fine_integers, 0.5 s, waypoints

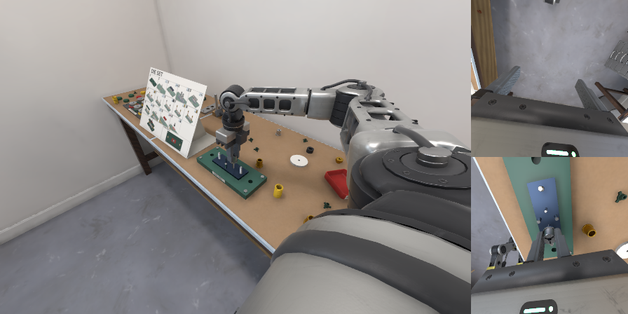R 436 -398 869, 0 0 -100, 4 -100 0, 21. L 449 187 1144, 0 0 -100, 0 100 0, 110. Base. Head -46 40. Camera 99 -61 1267, 53 -55 -64, -72 -70 0
43611,-39768,86910,-31384,-689,-27,2107,44923,18737,114389,-27,31411,-12,11000,0,0,0,-8000,7003

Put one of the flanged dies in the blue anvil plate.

43604,-39791,85032,-31387,-694,-23,0,44924,18737,114391,-27,31411,-12,11000,-18,-1,-1,-7989,6999
